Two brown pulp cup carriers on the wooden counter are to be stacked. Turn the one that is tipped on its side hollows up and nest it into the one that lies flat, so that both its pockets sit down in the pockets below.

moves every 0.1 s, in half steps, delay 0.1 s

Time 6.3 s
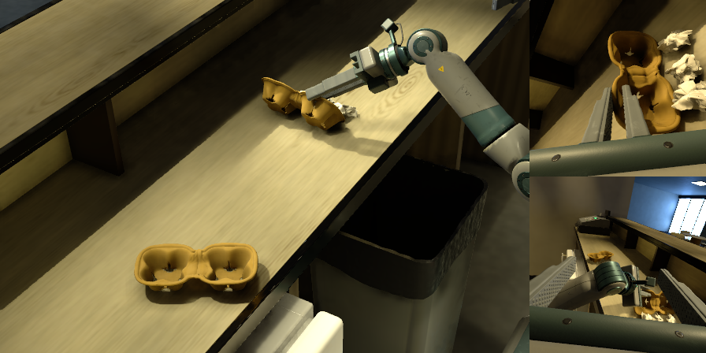C535 R600668643420507440440496580128e705730673 L520720634413547513546569556016e630729571

L491454469519488493500e479492506
L488456454529482490500e479492506
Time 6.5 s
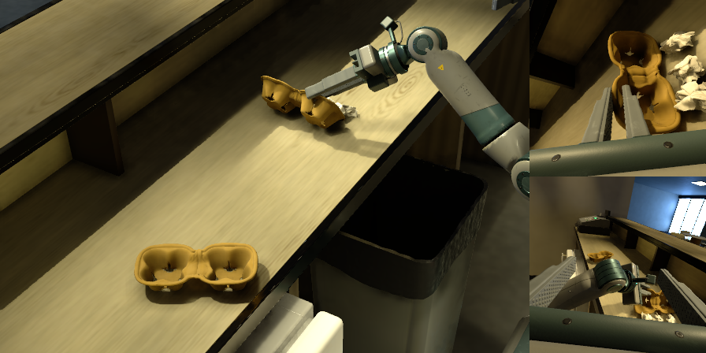C535 R600668643420507440440496580128e705730673 L520718633413548514546567558016e629728571

L482458437535478489500e480492505
L479464423537476488500e487494505
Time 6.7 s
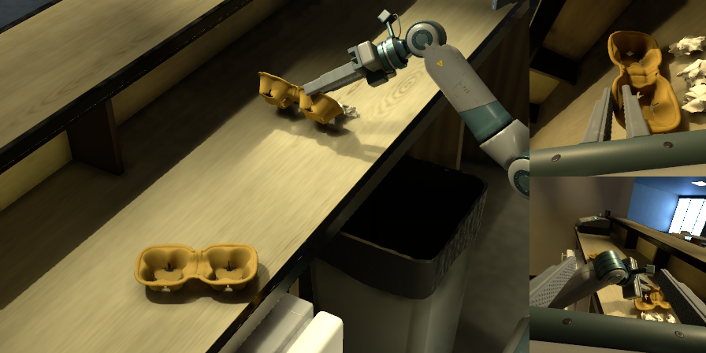C535 R600668643420507440440496580128e705730673 L519714630414549513545562565016e628728572

L473470406537476488500e490496503
L469476390536476486500e494496505
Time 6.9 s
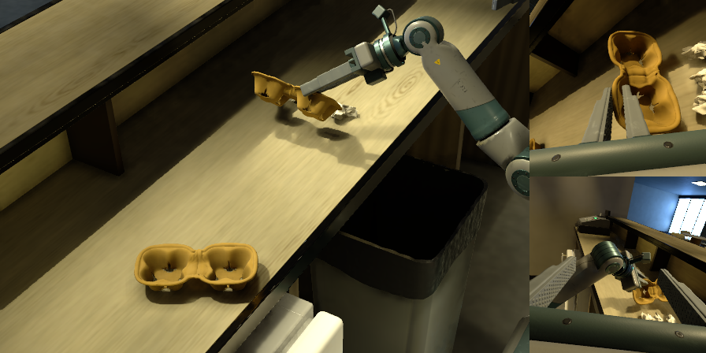C535 R600668643420507440440496580128e705730673 L517711625415551513543553574016e627727572

L464482379536478486500e490496503
L463486373534478487500e490494507
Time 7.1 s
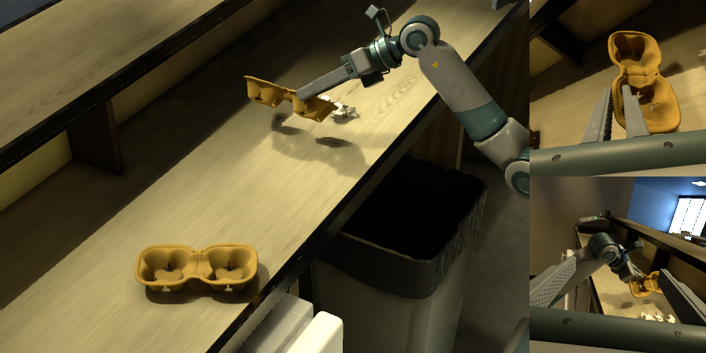C535 R600668643420507440440496580128e705730673 L514709616416553513539543581016e626727572

L462492371530480489500e485494505
L462494371529480490500e478494500
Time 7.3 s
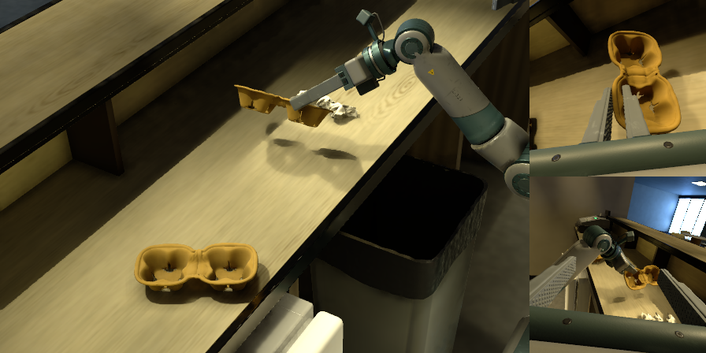C535 R600668643420507440440496580128e705730673 L511708606418555514536532588016e625727572

L462496371527482491500e473488509
L461498370525482492500e465486506
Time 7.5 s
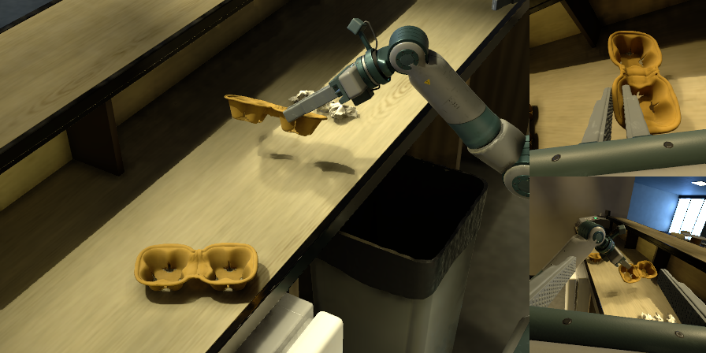C535 R600668643420507440440496580128e705730673 L507707595419556514532523592016e624726572

L461500370523484493500e459480516
L462502371522484491500
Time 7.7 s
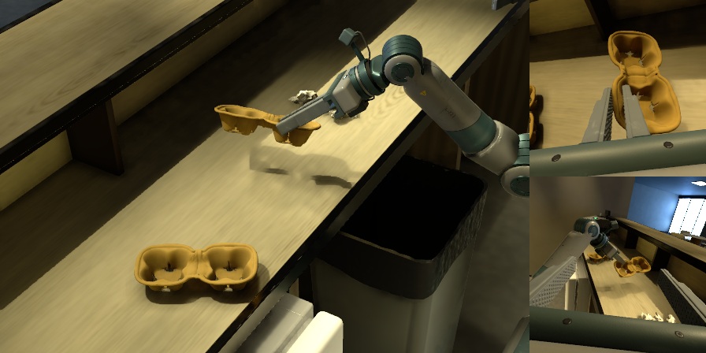C535 R600668643420507440440496580128e705730673 L504707584420558515528515595016e621725573

L462504371522484491500e442476500
L460504372522484491500e434474493
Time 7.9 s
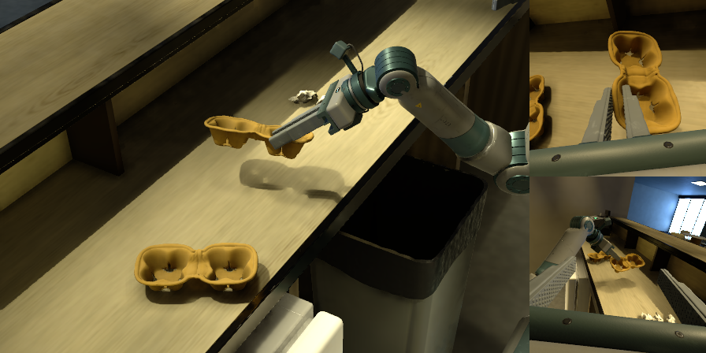C535 R600668643420507440440496580128e705730673 L500708574420558515524508597016e617724573

L459504370523484493500e428466498
L462504371523484493500e423464494
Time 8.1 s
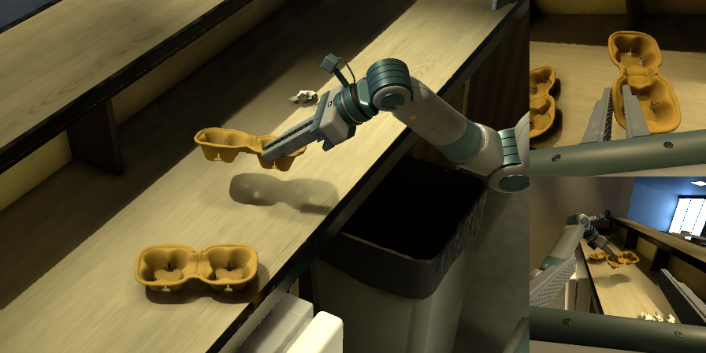C535 R600668643420507440440496580128e705730673 L497708563421560516520501598016e612722573

L464506375522484491500e423464481
L464506379521484492500e419458482
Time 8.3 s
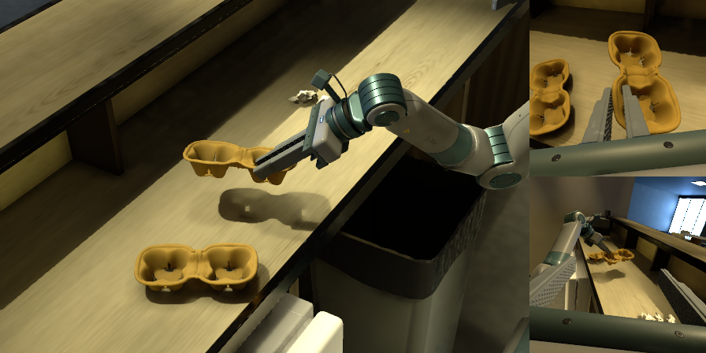C535 R600668643420507440440496580128e705730673 L493709552422560517516493599016e605719572

L467506389521486492500e426460477
L470508401519486493500
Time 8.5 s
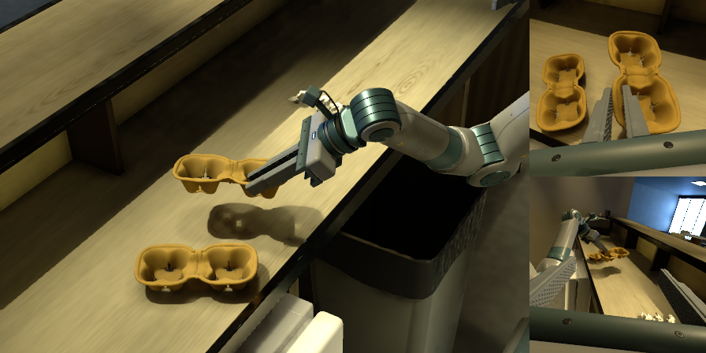C535 R600668643420507440440496580128e705730673 L490709542423561517511487598016e599716570

L476506416517488494500
L481504431513490495500
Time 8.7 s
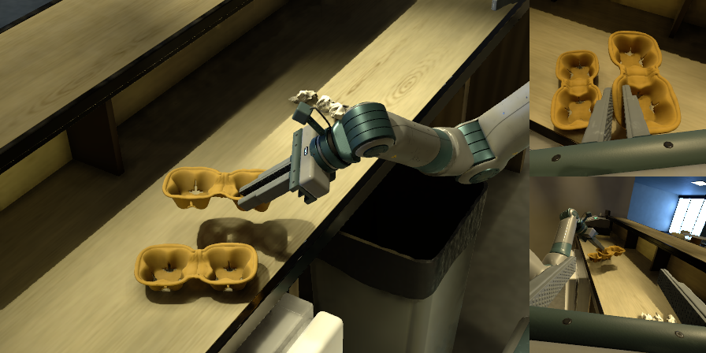C535 R600668643420507440440496580128e705730673 L487710533424562518507481598016e593713568

L489500456510494497500
hold
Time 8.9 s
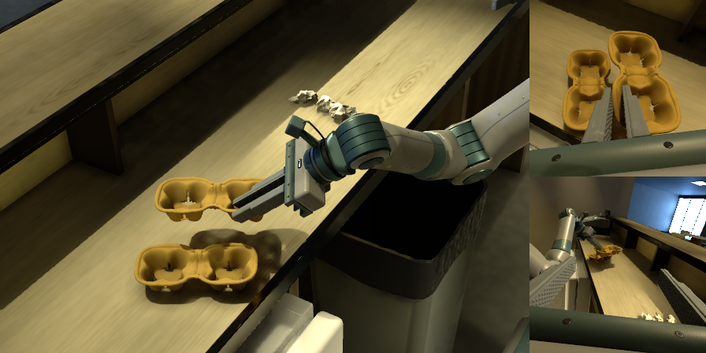C535 R600668643420507440440496580128e705730673 L484711527424562518504476597016e589711565

L501498493
hold
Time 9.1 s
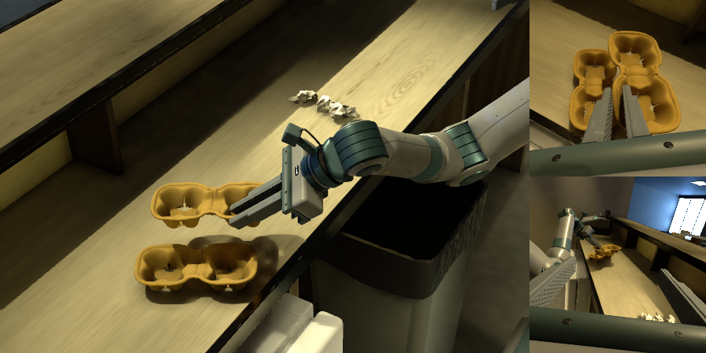C535 R600668643420507440440496580128e705730673 L484711524424563519503474597016e587710563

hold
hold
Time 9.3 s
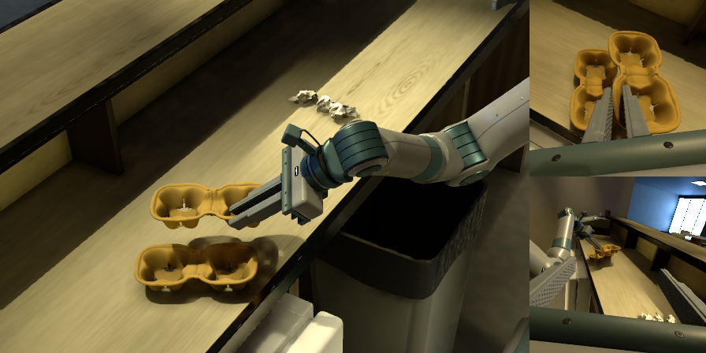C535 R600668643420507440440496580128e705730673 L484711524424563519502474597016e587710563

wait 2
L504496503
hold
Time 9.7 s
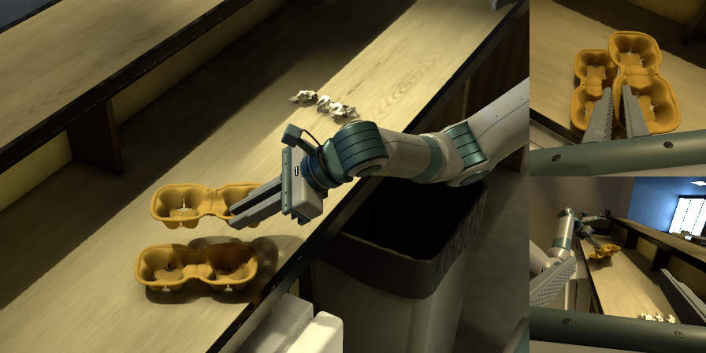C535 R600668643420507440440496580128e705730673 L484711524424563519502474597016e587710563

hold
hold
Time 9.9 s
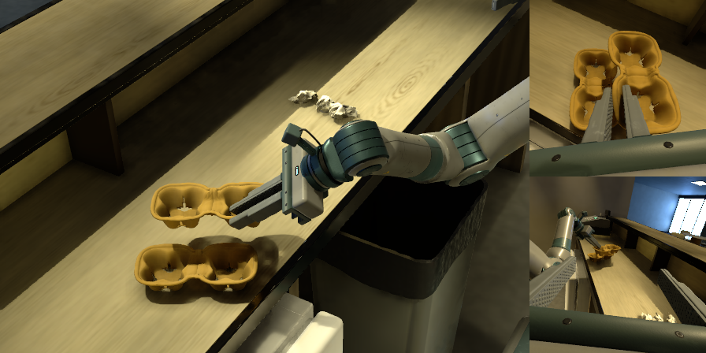C535 R600668643420507440440496580128e705730673 L484711524424563519502474597016e587710563

hold
L493496477
L483496453
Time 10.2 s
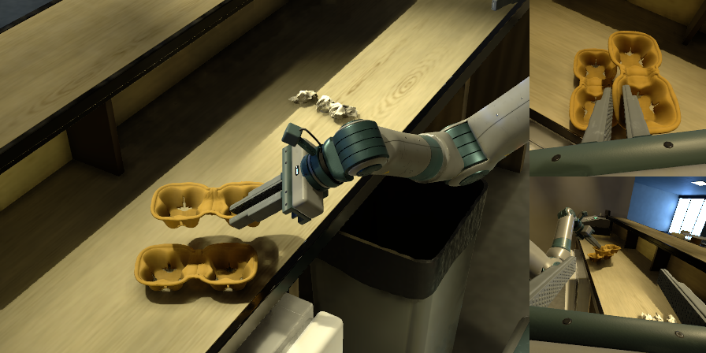C535 R600668643420507440440496580128e705730673 L484711524424563519502474597016e587710563

L475500428e468490440
L472508422e470490432
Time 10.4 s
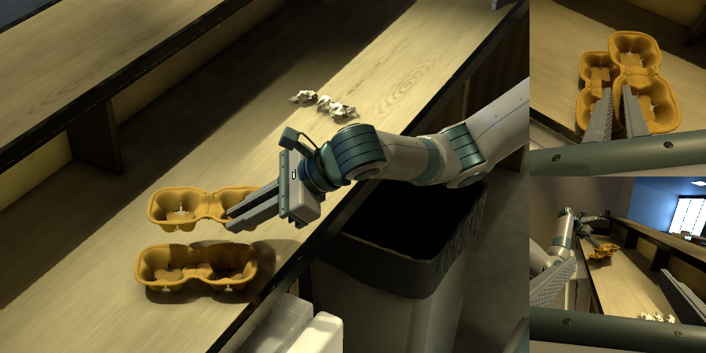C535 R600668643420507440440496580128e705730673 L482711520424563519502474597016e586710561

L475522428e480496438
L479534441499500498500e489500452
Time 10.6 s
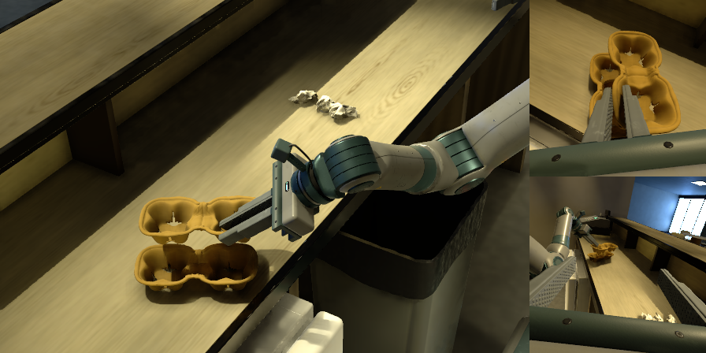C535 R600668643420507440440496580128e705730673 L479712513424563519502474596016e583709555

L486546460e502508468
L494548474500498500500
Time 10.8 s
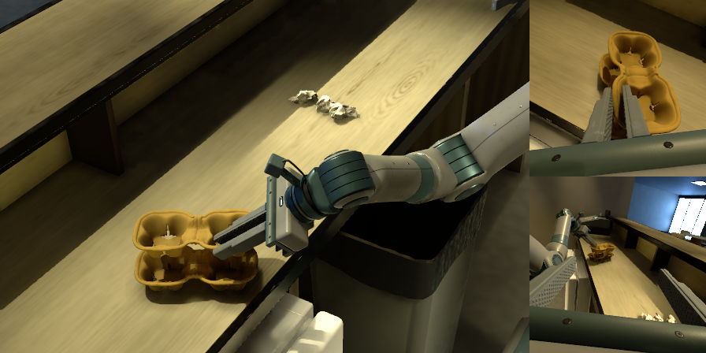C535 R600668643420507440440496580128e705730673 L477716508425563519503474597016e582709551

L498546487
L502538495
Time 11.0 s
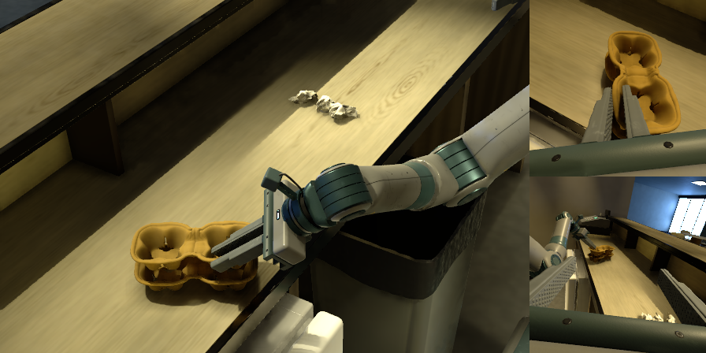C535 R600668643420507440440496580128e705730673 L476720506425563519502474597016e582709548

L502530499
L504522498
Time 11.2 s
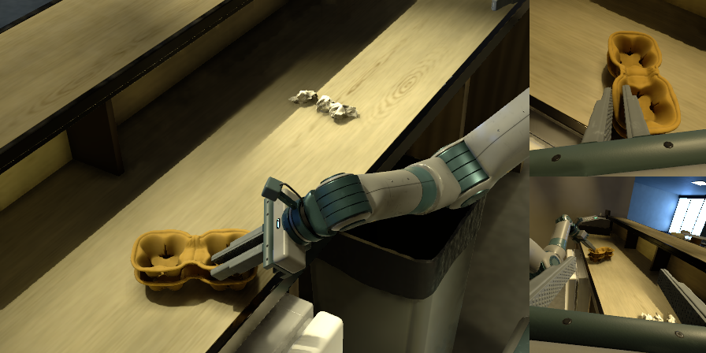C535 R600668643420507440440496580128e705730673 L476723506425563519502474596016e583710548

hold
hold
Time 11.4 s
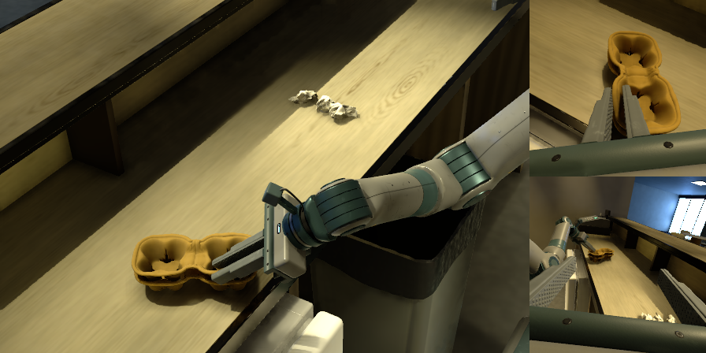C535 R600668643420507440440496580128e705730673 L476725506425563519502474596016e584711548

L503498501
hold
hold
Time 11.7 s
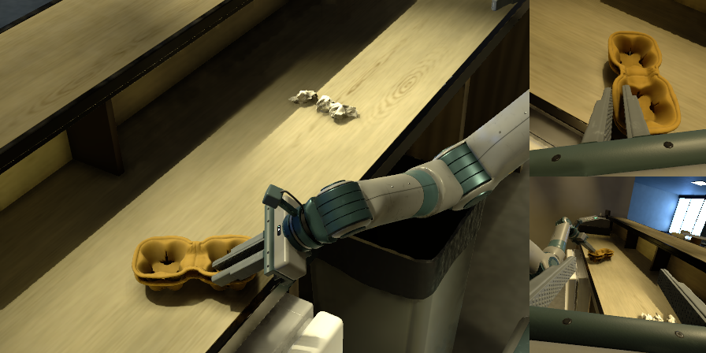C535 R600668643420507440440496580128e705730673 L476726506425563519502474596016e585711548

hold
L503496501500500500522
hold
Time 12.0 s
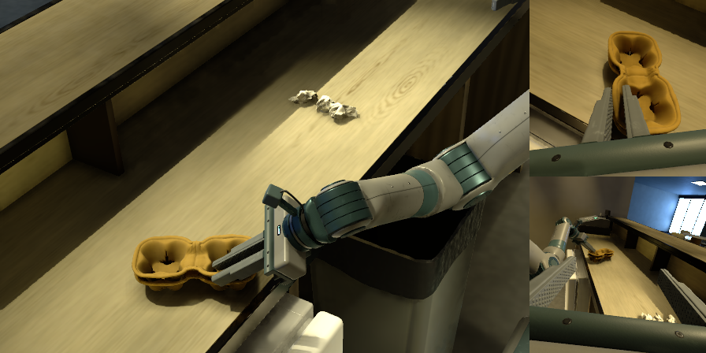C535 R600668643420507440440496580128e705730673 L476726506425563519502474596027e585711548

hold
hold
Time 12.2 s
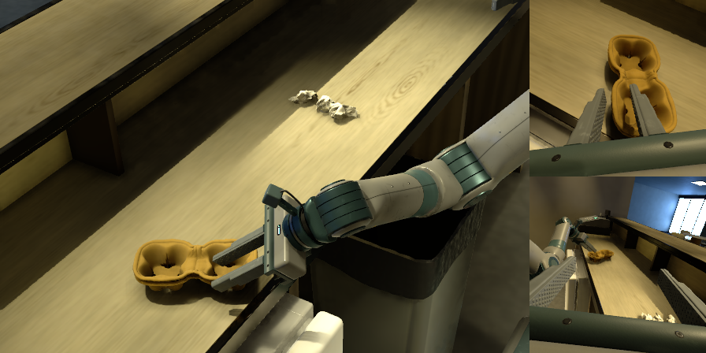C535 R600668643420507440440496580128e705730673 L476726506425563519502474596038e584711548

L503494501
L506480499
L514460497500500500508
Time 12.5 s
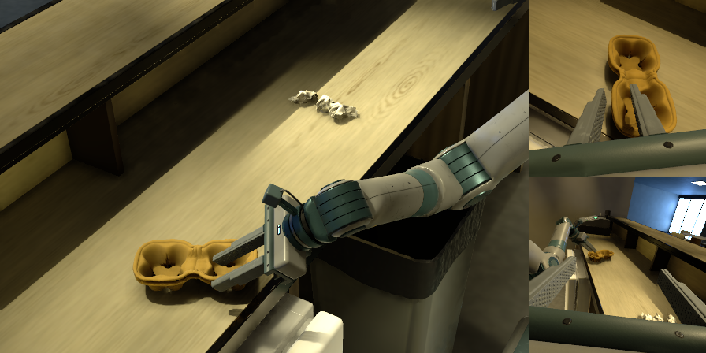C535 R600668643420507440440496580128e705730673 L476726506425563519502474596038e584711548

L526438498501500502500
L538422499501500506527
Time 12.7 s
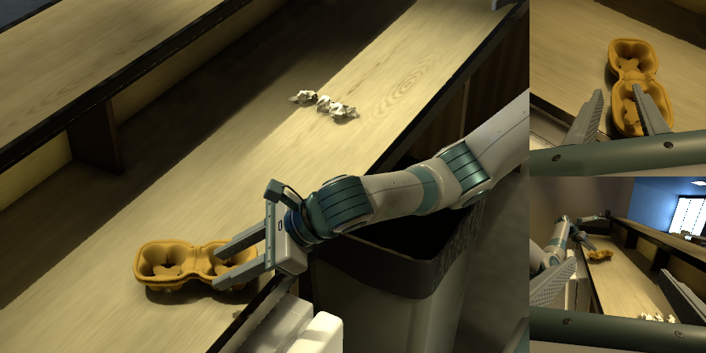C535 R600668643420507440440496580128e705730673 L477722505425563518502474597046e584711549

L547416501503500510500e501500506
L555416502504500512514
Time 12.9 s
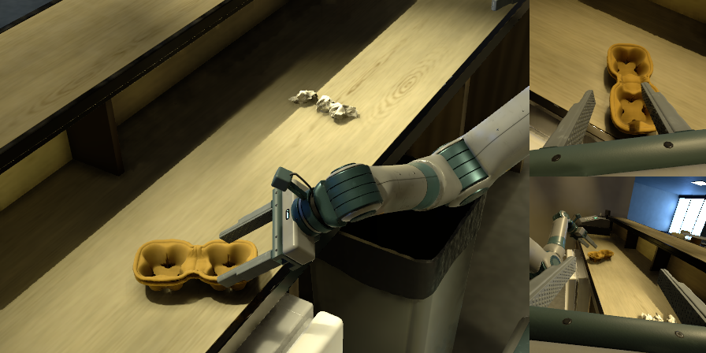C535 R600668643420507440440496580128e705730673 L480716505424562519502474596073e583710549

L557426503503502510500
L555436503502502508503
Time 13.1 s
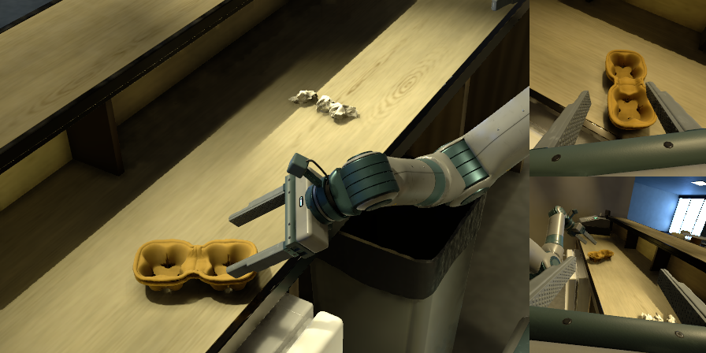C535 R600668643420507440440496580128e705730673 L485709505422559519503473596087e584711550

L548450503
L539462503502500504500
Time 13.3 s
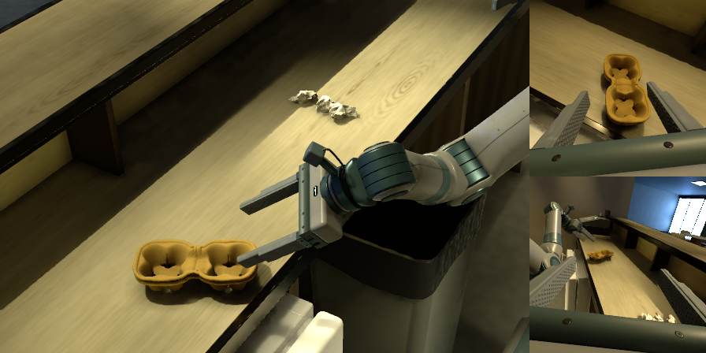C535 R600668643420507440440496580128e705730673 L489704505420557519504473596090e584711550

L526476503
hold
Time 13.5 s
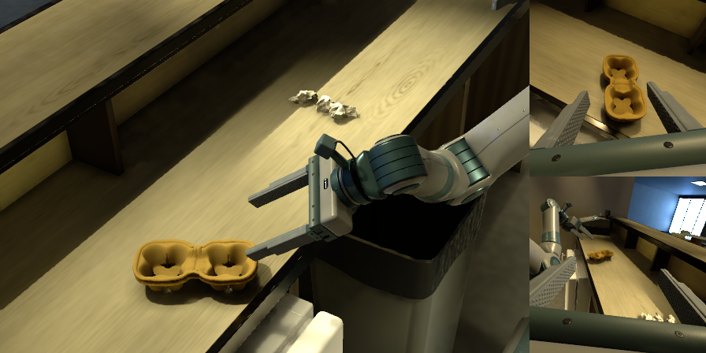C535 R600668643420507440440496580128e705730673 L492701506420556519504472596090e584711551

hold
hold
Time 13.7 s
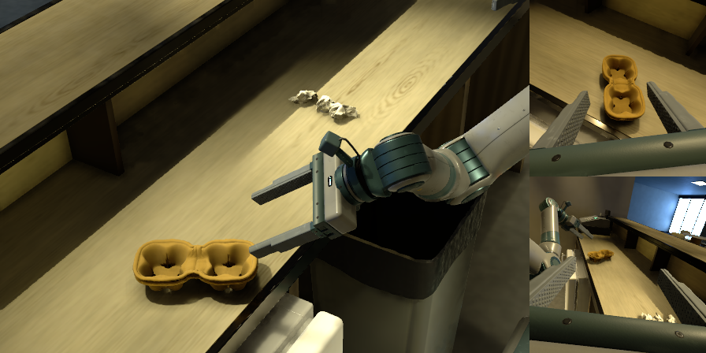C535 R600668643420507440440496580128e705730673 L493700506420556520504472596090e584711551

hold
hold
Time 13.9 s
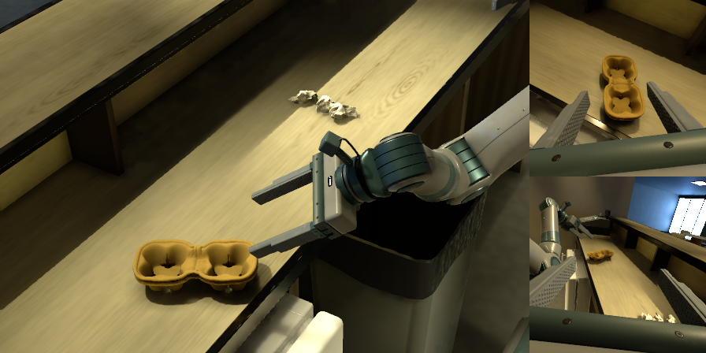C535 R600668643420507440440496580128e705730673 L493700506420556520504472596090e584711551

hold
hold
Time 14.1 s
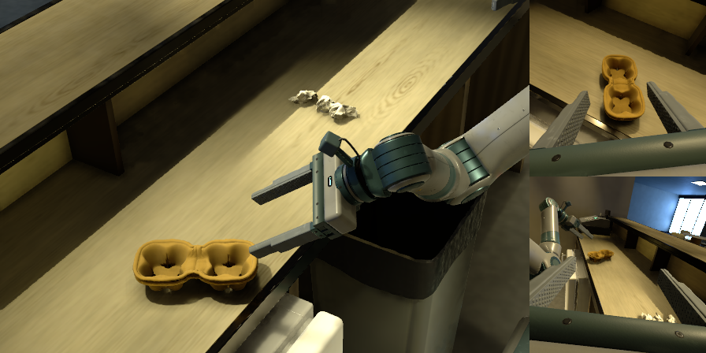C535 R600668643420507440440496580128e705730673 L493700506420556520504472596090e584711551

hold
hold
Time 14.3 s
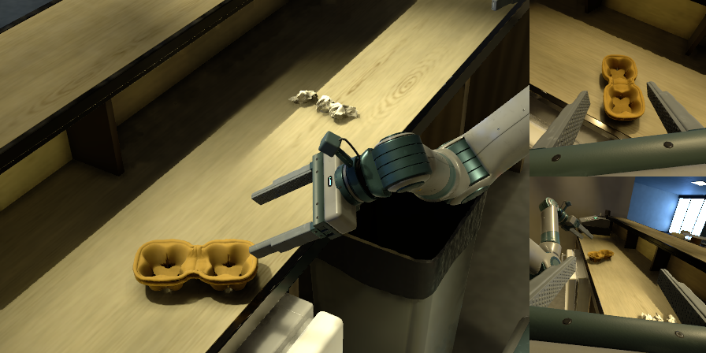C535 R600668643420507440440496580128e705730673 L493700506420556520504472596090e584711551

done
